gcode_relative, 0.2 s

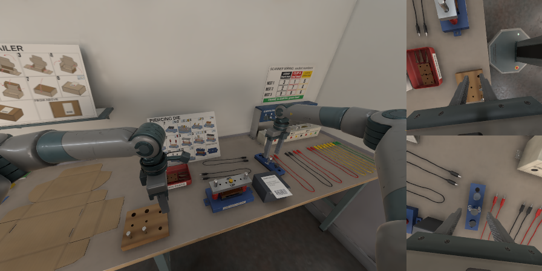R 659 -555 891, 0 0 -100, 18 -98 0, 76. L 451 37 942, 1 -1 -100, -100 -5 -1, 32. Base. Camera 144 -24 1377, 84 -20 -50, -24 -97 0

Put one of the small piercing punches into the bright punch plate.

T2 G91 G1 X-8.6 Y37.2 Z-12.6
